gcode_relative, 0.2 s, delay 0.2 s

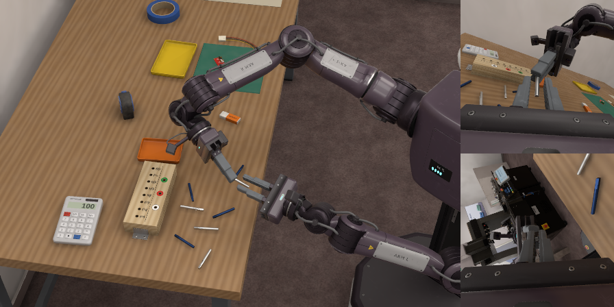R 503 -414 129, 12 89 -43, -22 -40 -89, 6. L 494 -375 124, 23 -97 4, -92 -21 33, 21. Camera 1393 455 1511, -49 -48 -72, -69 72 -1

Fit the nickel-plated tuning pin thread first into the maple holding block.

T1 G91 G1 X3.9 Y-8.9 Z1.2 A-3.8 B-0.2 C-1.2 S0.0
T2 G91 G1 X-6.2 Y26.8 Z0.6
